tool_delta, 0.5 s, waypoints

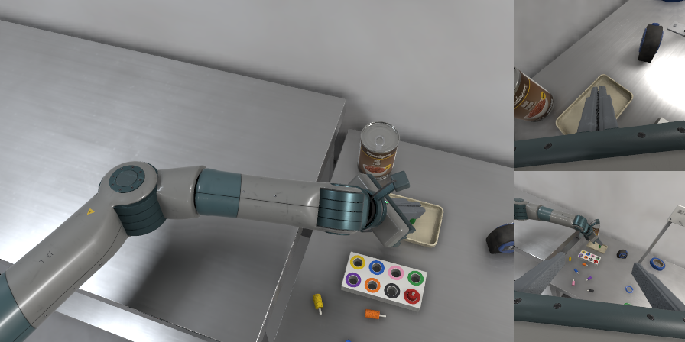R 142 560 -43, 8 48 87, 100 -7 -5, 128. L 217 937 468, 61 72 33, 47 0 -88, 2. Camera 987, -8 85 52, 100 9 0

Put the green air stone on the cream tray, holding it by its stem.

R500500500500500500500 L499500501499500501532
